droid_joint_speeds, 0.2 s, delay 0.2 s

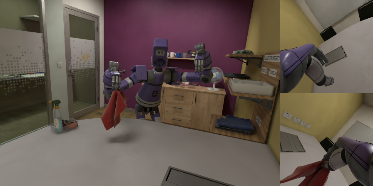R joints 47 58 34 115 59 -87 4, 479 -468 392, 44 -8 -90, 90 -3 44, 0, tips 15 39 125, 21 51 126, 4 51 126, -13 47 121. L joints 119 35 -34 103 77 -105 26, 499 118 513, 15 -10 -98, -82 54 -18, 47, tips 15 -16 124, 21 -78 125, 4 -78 125, -12 -78 121. Torso joints 404. Base. Camera 1554 -690 617, -92 32 -22, 32 95 4

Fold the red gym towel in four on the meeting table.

[0.00, 0.00, 0.00, 0.00, 0.00, 0.00, 0.00, 1.00, 0.000, 0.000, 0.000, 0.000, 0.000, 0.000, 0.000, 0.000, 0.000, 0.000, 0.000, 0.000, 0.00, 0.00, 0.00, 0.00, 0.00, 0.00, 0.00, 0.51, 0.000, 0.000, 0.000, 0.000, 0.000, 0.000, 0.000, 0.000, 0.000, 0.000, 0.000, 0.000, 0.000, 0.000, 0.000, 0.00]
